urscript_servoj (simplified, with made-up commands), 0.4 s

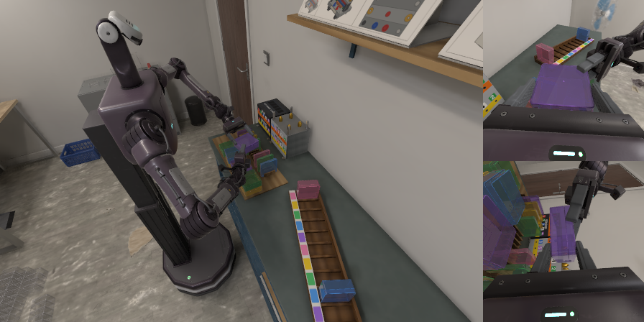R joints 31 52 -85 104 19 21 -46, 432 10 205, 42 91 -1, 1 0 100, 41. L joints 72 68 -113 114 3 16 58, 450 79 227, 32 -87 -37, -94 -34 -1, 98. Torso joints 899. Base. Camera 257 -844 943, 13 72 -68, 96 -26 -10
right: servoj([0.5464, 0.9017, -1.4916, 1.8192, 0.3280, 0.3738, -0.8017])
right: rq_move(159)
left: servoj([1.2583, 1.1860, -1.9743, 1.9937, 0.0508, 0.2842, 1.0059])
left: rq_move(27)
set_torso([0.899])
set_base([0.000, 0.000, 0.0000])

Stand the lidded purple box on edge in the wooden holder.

right: servoj([0.5492, 0.9056, -1.4919, 1.8162, 0.3210, 0.3814, -0.7974])
right: rq_move(166)
left: servoj([1.2571, 1.1882, -1.9738, 1.9958, 0.0530, 0.2864, 1.0049])
left: rq_move(0)
set_base([0.000, 0.000, 0.0002])
